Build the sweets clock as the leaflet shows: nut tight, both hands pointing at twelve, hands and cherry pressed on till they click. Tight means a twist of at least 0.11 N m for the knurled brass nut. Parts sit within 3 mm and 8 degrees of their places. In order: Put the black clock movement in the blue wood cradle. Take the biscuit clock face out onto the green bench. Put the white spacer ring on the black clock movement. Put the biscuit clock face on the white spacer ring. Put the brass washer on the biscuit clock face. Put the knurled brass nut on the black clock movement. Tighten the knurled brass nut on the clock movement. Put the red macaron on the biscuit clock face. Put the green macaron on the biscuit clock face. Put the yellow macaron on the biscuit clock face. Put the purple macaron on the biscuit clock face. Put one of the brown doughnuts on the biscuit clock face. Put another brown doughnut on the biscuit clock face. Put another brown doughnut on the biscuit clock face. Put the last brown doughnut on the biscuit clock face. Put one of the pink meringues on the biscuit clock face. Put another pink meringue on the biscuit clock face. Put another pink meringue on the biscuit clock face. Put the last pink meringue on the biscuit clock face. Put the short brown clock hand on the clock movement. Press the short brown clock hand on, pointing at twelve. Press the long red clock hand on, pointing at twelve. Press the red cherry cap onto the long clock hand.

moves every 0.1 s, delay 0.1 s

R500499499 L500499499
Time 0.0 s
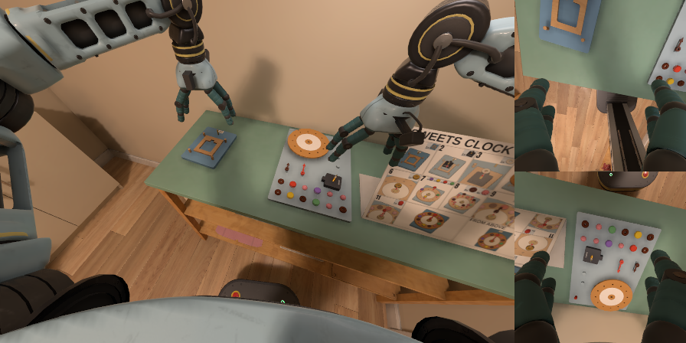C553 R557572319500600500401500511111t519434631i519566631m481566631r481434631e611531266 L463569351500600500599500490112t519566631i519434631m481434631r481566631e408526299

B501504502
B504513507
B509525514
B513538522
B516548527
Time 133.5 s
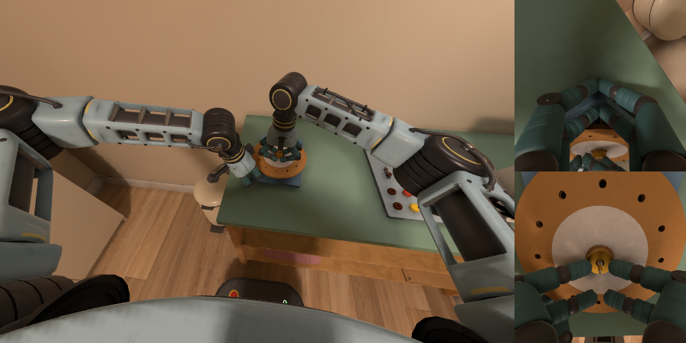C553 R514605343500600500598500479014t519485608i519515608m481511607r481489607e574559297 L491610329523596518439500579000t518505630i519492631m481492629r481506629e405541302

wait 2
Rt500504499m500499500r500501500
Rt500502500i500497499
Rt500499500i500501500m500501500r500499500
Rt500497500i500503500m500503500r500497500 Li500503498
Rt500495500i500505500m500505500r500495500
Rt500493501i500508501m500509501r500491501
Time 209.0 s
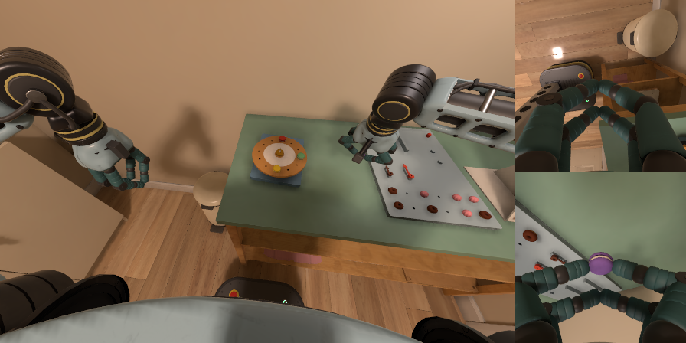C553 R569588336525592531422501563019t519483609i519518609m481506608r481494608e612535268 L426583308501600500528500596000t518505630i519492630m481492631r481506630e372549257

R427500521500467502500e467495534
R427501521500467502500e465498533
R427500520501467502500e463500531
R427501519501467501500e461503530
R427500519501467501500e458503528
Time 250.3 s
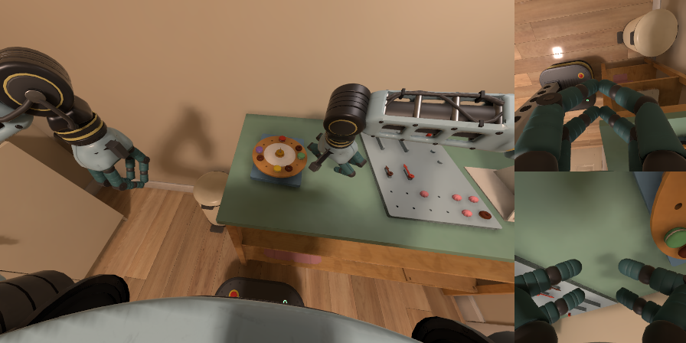C553 R559595330529592526436499577033t519475609i519525610m481525610r481475609e606534275 L426583308501600500528500596000t518505630i519492630m481493630r481506630e372549257

R582501473499508499500e545518439
R581501473499508499500e538522437
R581501473499508499500e531523435
R581500474499509499500
R582500474499509499500
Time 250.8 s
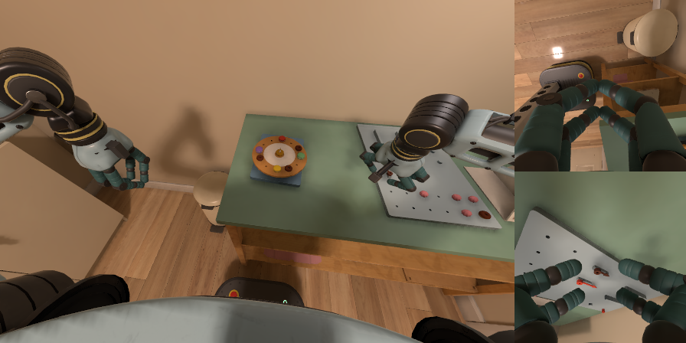C553 R589595321531592522444499583033t519475609i519525610m481525610r481475609e620540253 L426583308501600500528500596000t518505630i519492630m481493630r481506630e372549257

R581501473499509499500 Lm500503499
R582501473499508499500
R582500473499508499500
R582500473500508499500
R582501473500508498500
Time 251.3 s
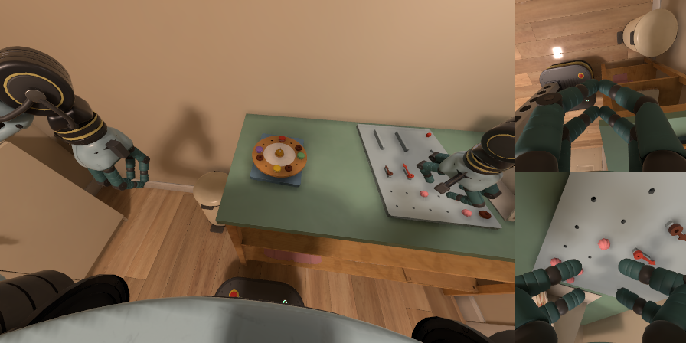C553 R625595310533593518454499589033t519475609i519525610m481525610r481475609e625553226 L426583308501600500528500596000t518505630i519492630m481493631r481506630e372549258

R581503473500507498500
R573509476499506498500e496512481
R561518480e497510487
R543524486500503499500e498507492
R525524490e498505493
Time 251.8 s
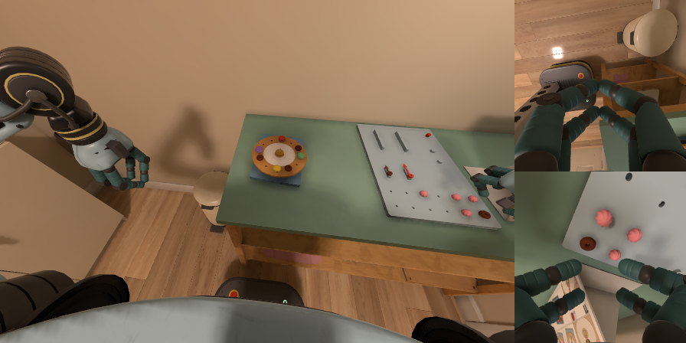C553 R653600301535593515461500592033t519475609i519525610m481525610r481475609e623558218 L426583308501600500528500596000t518505630i519492630m481493631r481506630e372549258

R512518494e499503497
R504510497
hold
hold
hold
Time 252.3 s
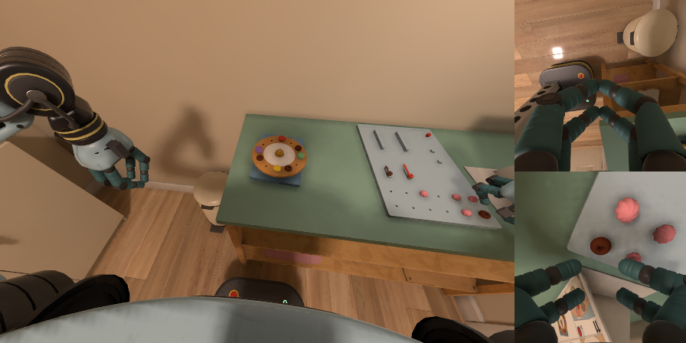C553 R656605300535592515462500592033t519475609i519525610m481525610r481475609e623559217 L426583308501600500528500596000t518505630i519492630m481493631r481506630e372549258

hold
hold
hold
R499499500
R498499500
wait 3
R499504498t500501500i500499500m500499500r500501500
R498508498500500499500t500503499i500496498m500497498r500504498
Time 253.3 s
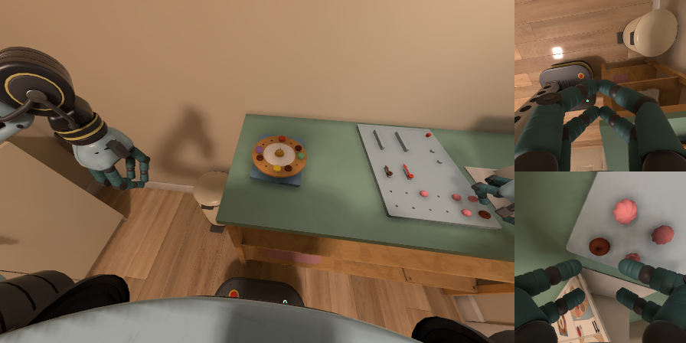C553 R655605300535592515462500592033t519475609i519525610m481525610r481475609e623559217 L426583308501600500528500596000t518505630i519492630m481493631r481506630e372549258

R498510498t500501500i500499500m500499500r500501500
R498510499
R499508499
R499506499
hold
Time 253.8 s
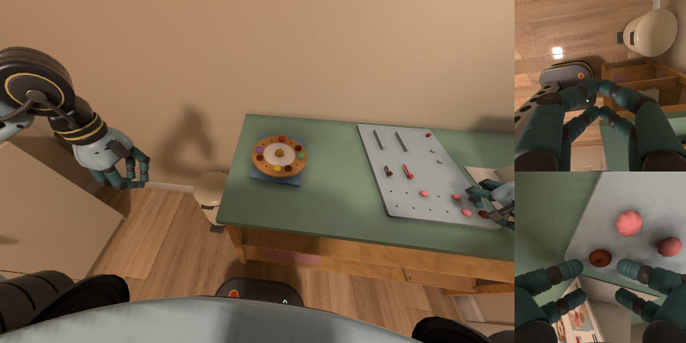C553 R655609300536592515462500592031t519476609i519524609m481524609r481477609e623559216 L426583308501600500528500596000t518505630i519492630m481493631r481506630e372549258

hold
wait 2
Rt500505500i500495500m500495500r500505500
hold
Rt500505500i500495500m500495500r500505500
Rt500505500i500495500m500495500r500505500
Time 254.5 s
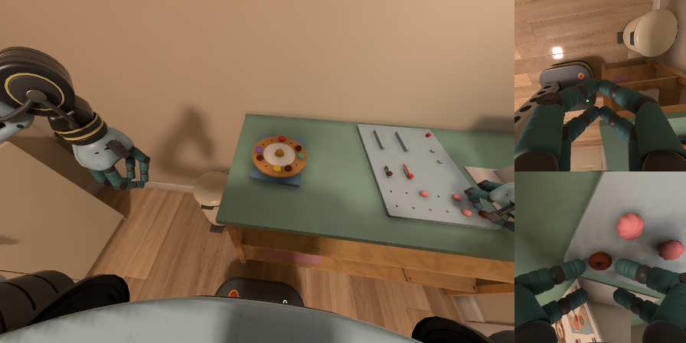C553 R655610300536592515462500592023t519481609i519520609m481520609r481480609e623559216 L426583308501600500528500596000t518505630i519492630m481493631r481506630e372549258

Rt500505500i500495500m500495500r500505500
Rt500505500i500495500m500495500r500505500
Rt500505500i500495500m500495500r500505500
Rt500499500i500500499m500495500r500505500 Lr500496499
Rt500499500m500495500r500505500
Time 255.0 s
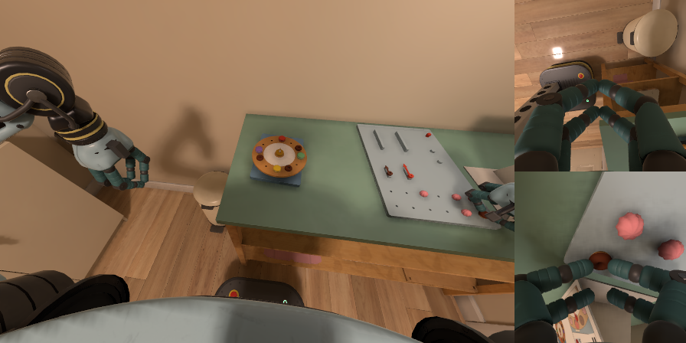C553 R655609300536592515462500592012t519487610i519515610m481513609r481487609e623559216 L426583308501600500528500596000t518505630i519492630m481493631r481506630e372549258

Rm500495500r500505500
Rm500495500r500505500 Lt500499499m500504498
Rm500495500r500505500
Rt500502499i500497499m500498498r500502498
Rt500503498i500496498m500498497r500502497
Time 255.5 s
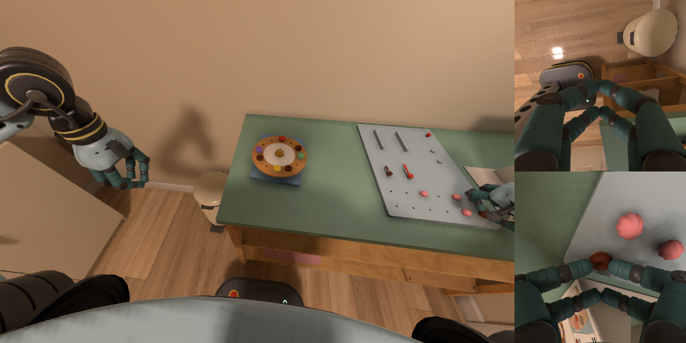C553 R655610300536592515462500592012t519486609i519515608m481507609r481494609e623559216 L426583308501600500528500596000t518505630i519492630m481493630r481506631e372549258

Rt500504498i500495498m500497497r500503497
R500499499 Lt500498500
R500497499t500504498i500494497m500496497r500504497 Lm500503499
R500496499
R499491500i500493496m500495497r500505497
R499485500t500505497i500492495m500495496 Lt500498499
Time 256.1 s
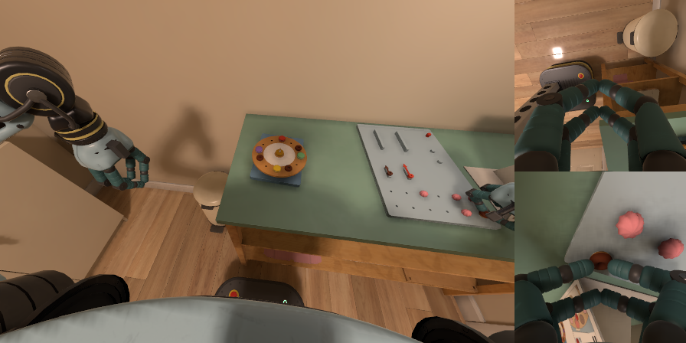C553 R655609300536592515462500592012t519487609i519515609m481506608r481494608e623559216 L426583308501600500528500596000t518505630i519492630m481492630r481505631e372549258

R493474503500499500500i500491495m500494496r500505496
R483462507
R467458515500498500500t500506496i500490493m500493495r500507495 Lr500497498
R452463522500497500500
R441474528500496500500t500507495i500489492m500492494r500508494
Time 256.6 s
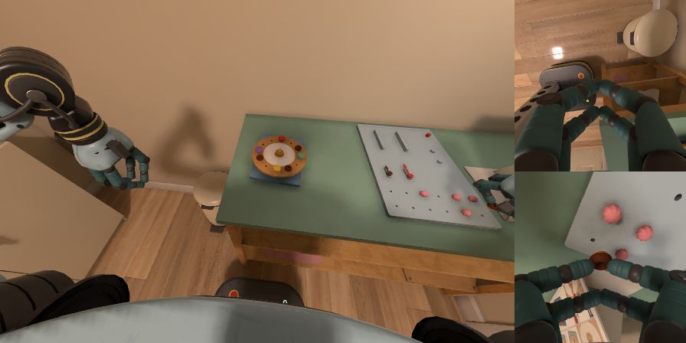C553 R650598302536592515461500592012t519487609i519515609m481506608r481495608e623557218 L426583308501600500528500596000t518505630i519492630m481492631r481505631e372549258

R435485531500494500500
R432493532500493500500t500508495i500488491m500491493
R431497532500493501500
R430499532500493501500e496476546
R430499532500493501500
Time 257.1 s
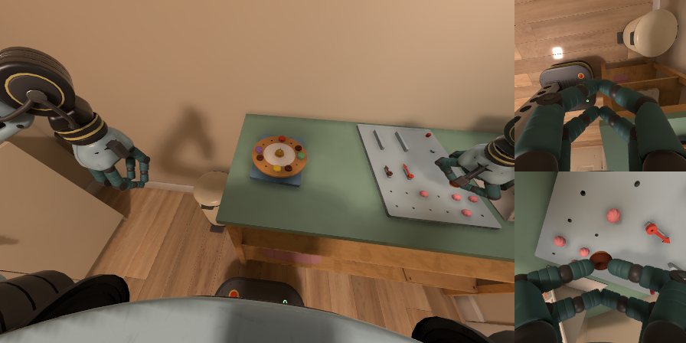C553 R622591316535592518453500588012t519487609i519515609m481506608r481495607e625548235 L426583308501600500528500596000t518505630i519492630m481492631r481506630e372549258

R431499532500493500500
R431499531500493501500
R430500531500492501500
R430500532500492501500
R430500532500492501500e469479555
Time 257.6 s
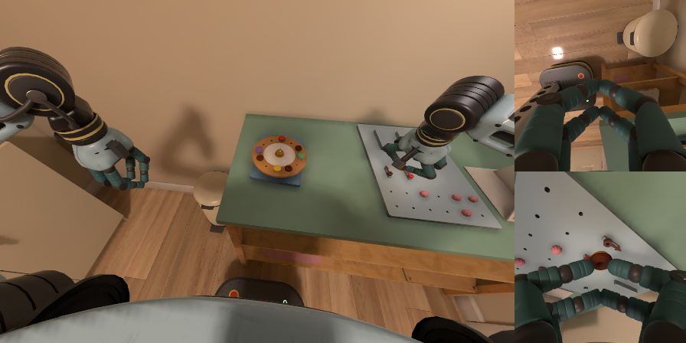C553 R597591328534592521445501584012t519487609i519515609m481506608r481495607e621540253 L426583308501600500528500596000t518505630i519492630m481492631r481506630e372549258

R430500532501493501500
R430500532501493501500 Lr500496499
R430500532501493501500
R430500532501492501500
R430500532501492501500e448496543
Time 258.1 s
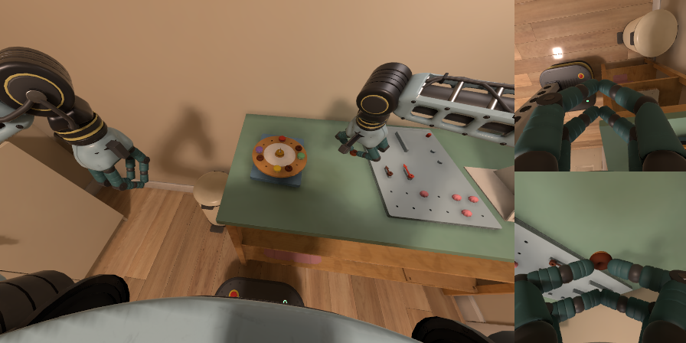C553 R566591343531592524437501577012t519487609i519515609m481506608r481495607e602533279 L426583308501600500528500596000t518505630i519492630m481492631r481505630e372549257

R430500532501492501500e444496539
R430500531501493501500t500507496i500487490
R431500531501493501500
R434500529501493501500
R438501528501494501500
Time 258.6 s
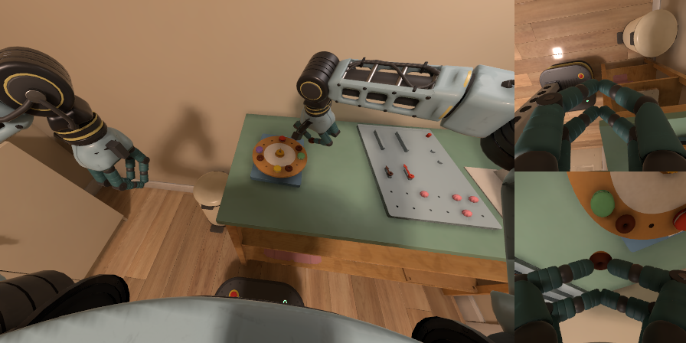C553 R541591355529592526430502571012t519486609i519515609m481506608r481495607e583533291 L426583308501600500528500596000t518505630i519492630m481492631r481505631e372549257

R443501526501495501500
R451505522
R461511517
R473515511502498500500
R484515506
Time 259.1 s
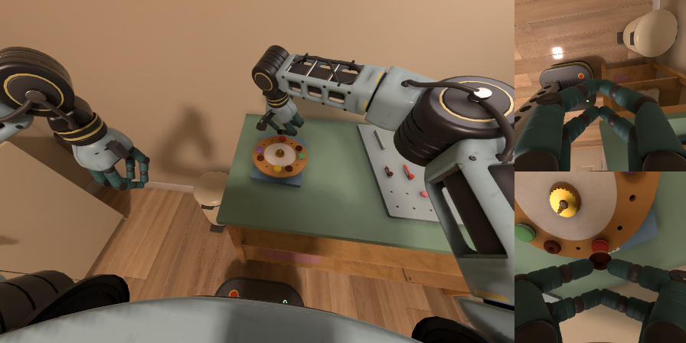C553 R517593366527592527426502567012t519486609i519514609m481506608r481495607e557539298 L426583308501600500528500596000t518505630i519492630m481492631r481505631e372549257

R492511503
hold
hold
hold
R501500499
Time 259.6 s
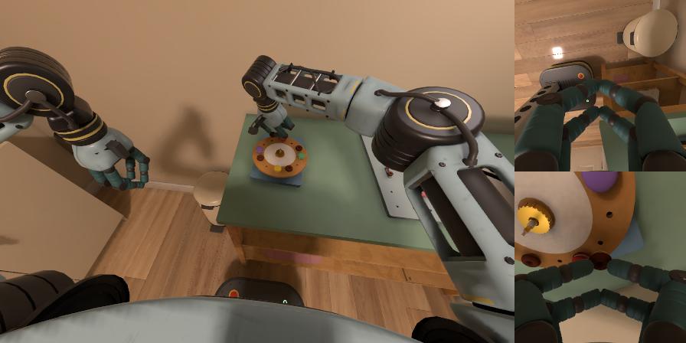C553 R514597368527592529425501566012t519486610i519514609m481506608r481495607e554541298 L426583308501600500528500596000t518505630i519492630m481492631r481505631e372549257

hold
hold
Lr500497498
Re498497499
R502500498
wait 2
